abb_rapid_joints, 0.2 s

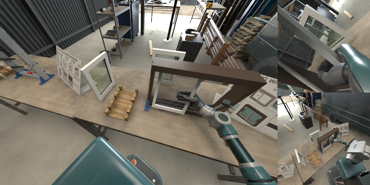R joints 39 38 -54 91 139 -31 11, 540 47 169, -30 95 6, 94 31 -16, 0, tips 15 39 124, 21 50 125, 5 49 125, -12 48 122, -27 48 109. Torso joints 649. Base. Head 36 50. Camera 115 42 605, 51 38 -77, 59 -81 0
MoveAbsJ [38.7,38.3,-54.5,90.8,138.8,-30.9,11.4], vmax, fine, tool0;
g_MoveTo 0.0;
Set_thumb [15.4,39.2,123.6];
Set_index [20.9,50.0,125.5];
Set_middle [4.7,49.3,124.6];
Set_ring [-11.9,47.7,121.6];
Set_little [-26.9,48.0,108.7];
Set_torso [648.9];
Set_base [0.0,0.0,0.0];
Set_head [36.0,50.5];

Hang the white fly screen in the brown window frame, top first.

MoveAbsJ [38.7,37.7,-53.6,90.6,139.0,-31.2,10.8], vmax, fine, tool0;
g_MoveTo 0.5;
Set_thumb [17.4,78.1,100.6];
Set_index [18.0,22.1,109.5];
Set_middle [4.3,42.0,121.2];
Set_ring [-11.4,44.8,120.3];
Set_little [-26.8,47.9,108.6];
Set_base [0.2,0.0,0.0];
